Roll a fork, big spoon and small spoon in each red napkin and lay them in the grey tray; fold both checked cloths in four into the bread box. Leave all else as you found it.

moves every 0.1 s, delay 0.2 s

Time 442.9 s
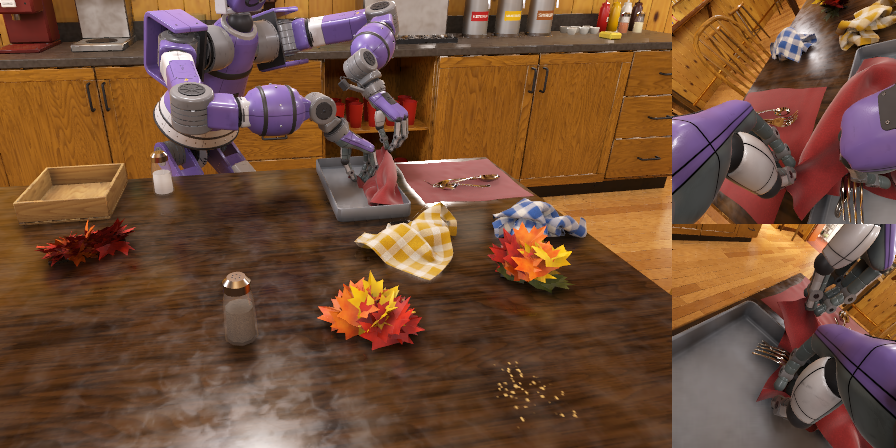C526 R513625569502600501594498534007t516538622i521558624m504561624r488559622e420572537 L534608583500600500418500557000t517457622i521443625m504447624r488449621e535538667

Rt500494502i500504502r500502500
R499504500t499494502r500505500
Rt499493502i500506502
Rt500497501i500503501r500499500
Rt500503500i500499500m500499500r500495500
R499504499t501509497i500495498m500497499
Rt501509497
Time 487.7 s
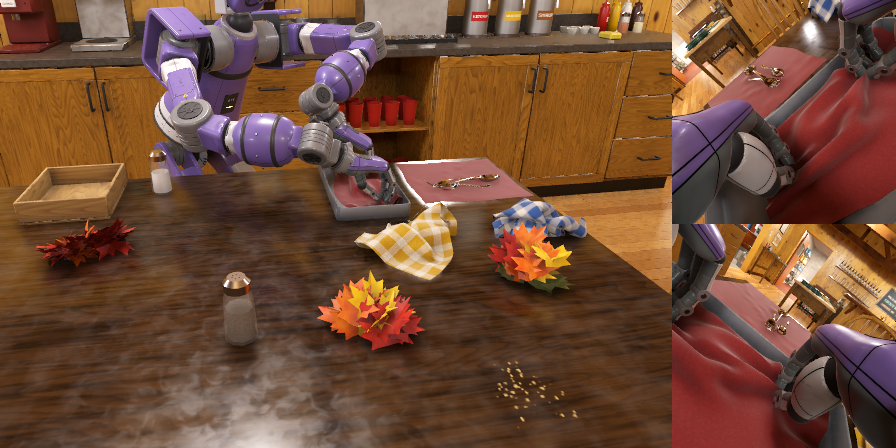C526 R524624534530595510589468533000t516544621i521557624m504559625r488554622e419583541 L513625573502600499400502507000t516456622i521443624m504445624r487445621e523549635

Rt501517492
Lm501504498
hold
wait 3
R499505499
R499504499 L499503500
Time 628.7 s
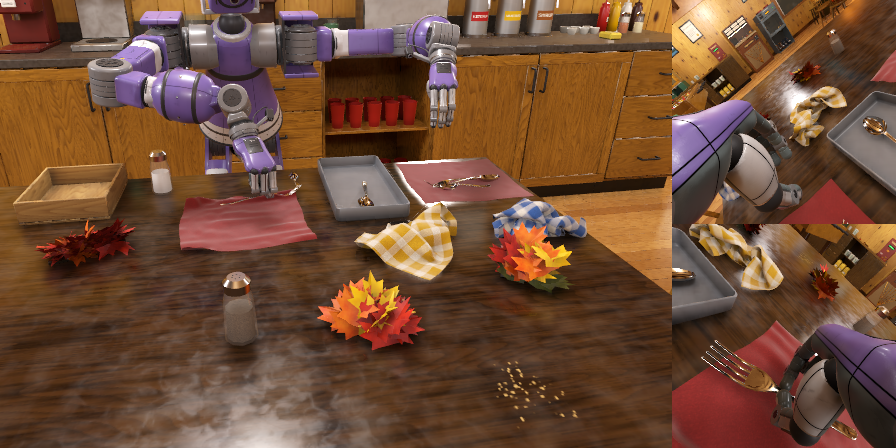C526 R458619519500600500547500412000t518537606i520552607m507544567r490542559e372561552 L558584554498598483509518598031t515476624i521430625m504430626r487429622e552551658

R489503488500512500500
R490505489500511500500
R492507490500510500500
R494508491499508500500
R495508492499506500500
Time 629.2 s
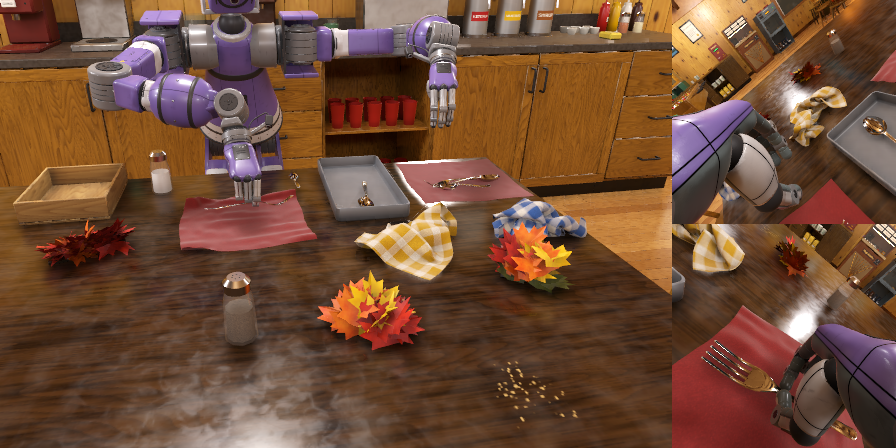C526 R452621513501600500526500404000t518537606i520552607m507544567r490542559e371563553 L558584554498598482509518598031t515476624i521430625m504430626r487429622e552551658

R496508493500504500500
R497507495500503500500
R499506497e501501500
R500506499500501500500t501505497i500498499e501500500
R500505500
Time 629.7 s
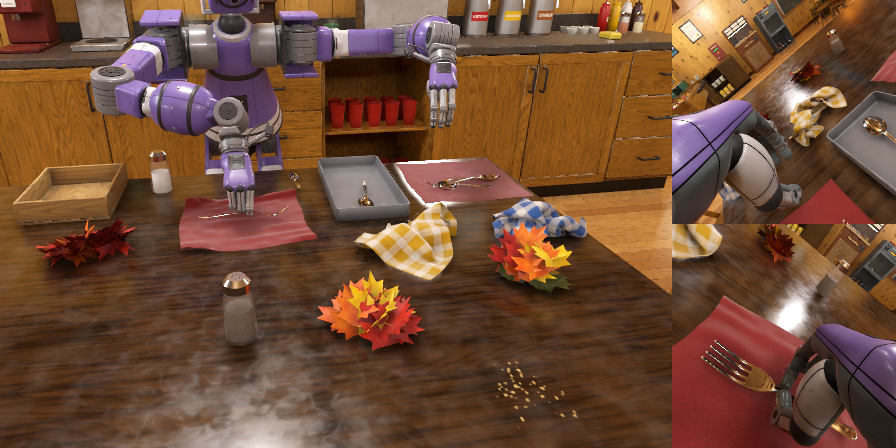C526 R450625509501600499518499402000t518537606i520552607m507544567r490542559e372565553 L558584554498598483509518598031t515476624i521430625m504430626r487429622e552551658

R500505500
R500503500
R500502500
hold
hold
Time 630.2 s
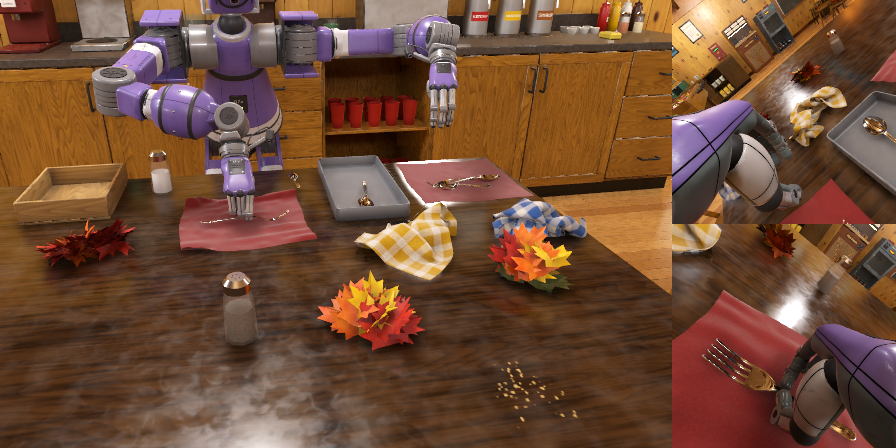C526 R450627509501600499517499401000t518537606i520552607m507544567r490542559e373566553 L558584554498598482509518598031t515476624i521430625m504430626r487429622e552551658

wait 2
R500501500
R500502500
hold
R501501501
hold
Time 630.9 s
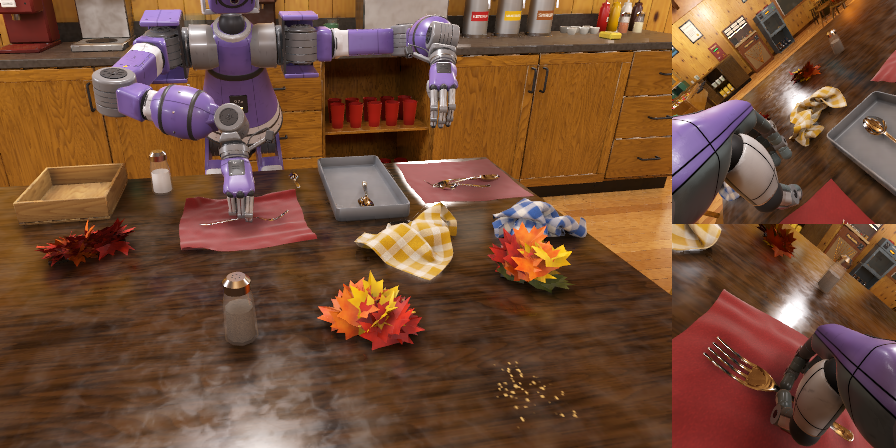C526 R450628509501600499517499401000t519537606i520552608m507544567r490542559e372566553 L558584554498598483509518598031t515476624i521430625m504430626r487429622e552551658

hold
hold
Rt500502499i500499500
Rt500500501i500499500
Rt500499500i500501500
Rt500498500i500502500
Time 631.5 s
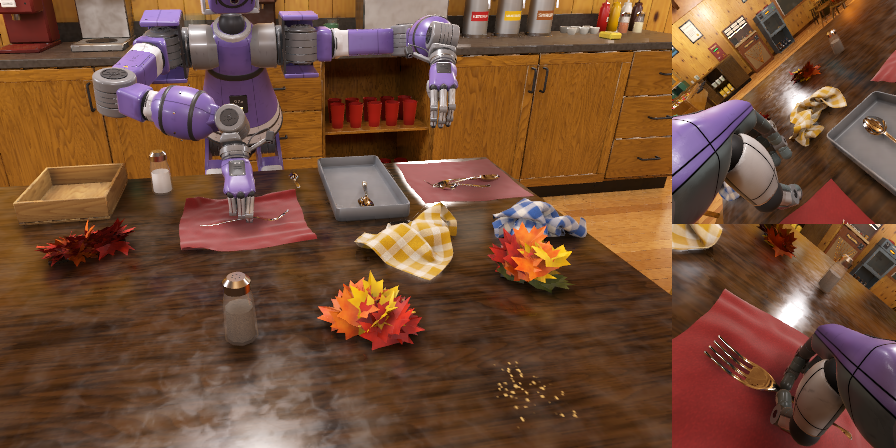C526 R450628509501600499517499401000t519537606i519552608m507544567r490542559e373566553 L558584554498598482509518598031t515476624i521430625m504430626r487429622e552551658

Rt500497499i500503499
Rt500496500i500503500
Rt500492501i499509500m500500503r500499503
Rt499496500m500500505r500499504
Rm500500505r500499505
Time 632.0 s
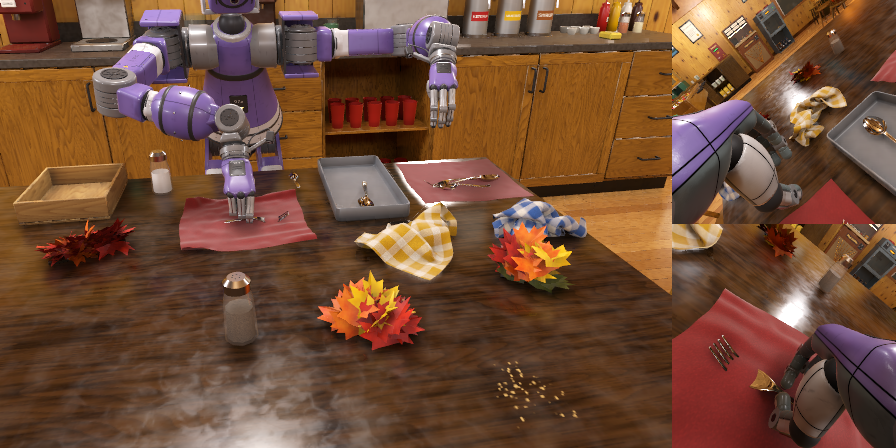C526 R450628509501600499517499401002t518533606i519556608m507544567r490542559e373566553 L558584554498598482509518598031t515476624i521430625m504430626r487429622e552551658

Ri499502500m500500504r500499504
Ri499501500
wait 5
R500499500
R500496500
R500492500
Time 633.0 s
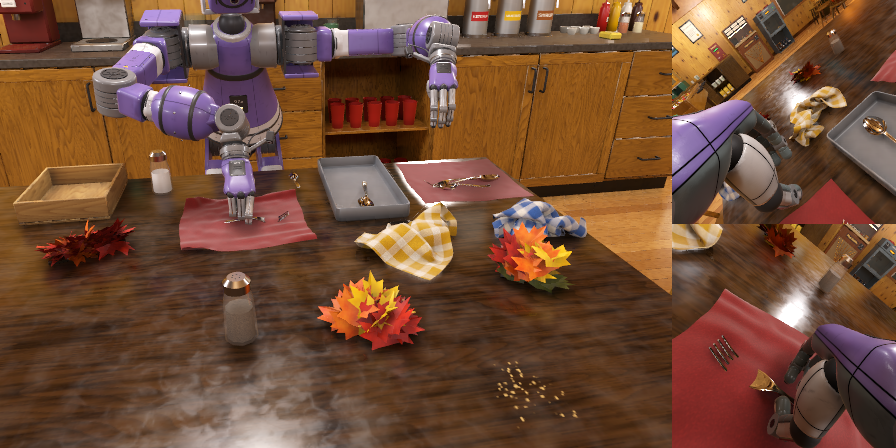C526 R450628509501600499517499401009t518530606i518564608m507543574r490540566e373566553 L558584554498598482509518598031t515476624i521430625m504430626r487429622e552551658

R500490500
R500487500
R501486501500498500500
R506487503500495500500
R510489505500492500500
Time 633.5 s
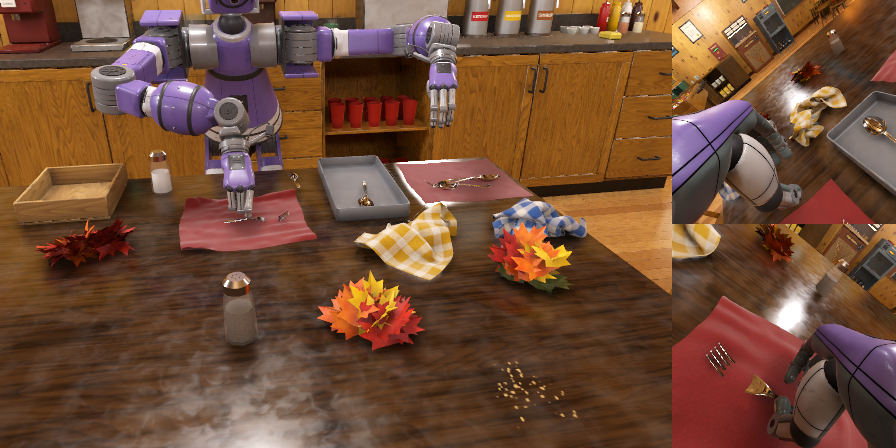C526 R450624509501600499517499401009t518530606i518564608m507543574r490540566e372564553 L558584554498598482509518598031t515476624i521430625m504430626r487429622e552551658

R515491508500489500500e506491498
R518494510500487500500
R521495511500485500500
R521495511500484500500
R522494512500483500500
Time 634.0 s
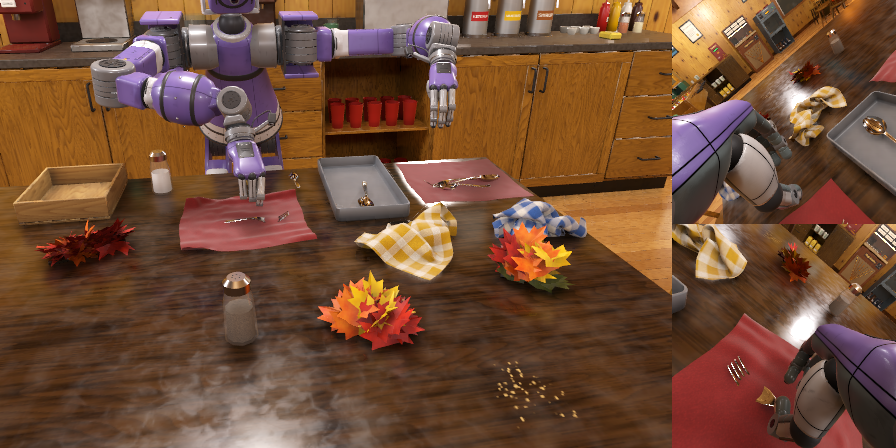C526 R456618512501600499533499406009t518530606i518564608m507543574r490540566e374561552 L558584554498598483509518598031t515476624i521430625m504430626r487429622e552551658

R522494512500483500500
R521495511500484500500
R521495511500484500500
R522495512500484500500
R522495511500484500500e512495500
